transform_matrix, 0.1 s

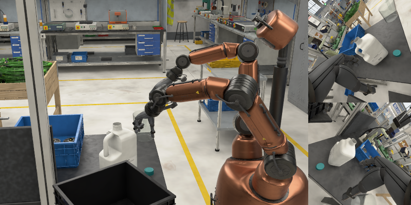R 397 -351 345, 0 0 -100, 100 0 0, 81, tips 13 -10 103, 18 89 104, 3 90 105, -11 90 102. L 503 -66 305, 0 1 -100, -68 73 1, 70, tips 13 2 105, 20 -81 105, 5 -81 105, -8 -34 56. Camera 614 1250 897, -11 -94 -33, -99 11 0
right matrix: 0.000 1.000 0.000 0.397 1.000 0.000 0.000 -0.351 0.000 0.000 -1.000 0.345; gripper: 0.081; thumb: 0.013 -0.010 0.103; index: 0.018 0.089 0.104; middle: 0.003 0.090 0.105; ring: -0.011 0.090 0.102
left matrix: -0.734 -0.679 -0.005 0.503 -0.679 0.734 0.007 -0.066 -0.001 0.009 -1.000 0.305; gripper: 0.070; thumb: 0.013 0.002 0.105; index: 0.020 -0.081 0.105; middle: 0.005 -0.081 0.105; ring: -0.008 -0.034 0.056

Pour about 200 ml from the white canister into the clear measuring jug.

left matrix: -0.836 -0.549 -0.004 0.486 -0.549 0.836 0.008 -0.105 -0.001 0.009 -1.000 0.285; ring: -0.008 -0.035 0.056
